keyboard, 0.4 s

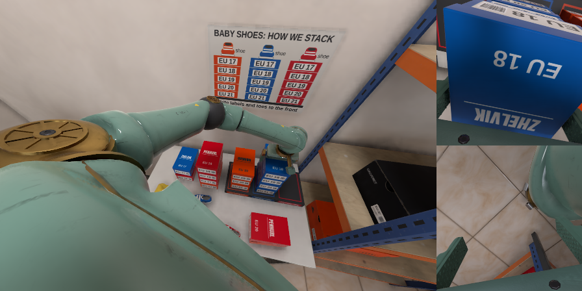R 233 946 -281, 0 100 0, -75 -1 66, 110. L 259 559 370, 6 97 24, -98 1 20, 110. Base. Head 41 50. Camera 1507, 0 77 64, 100 0 0

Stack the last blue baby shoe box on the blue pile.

L> r14
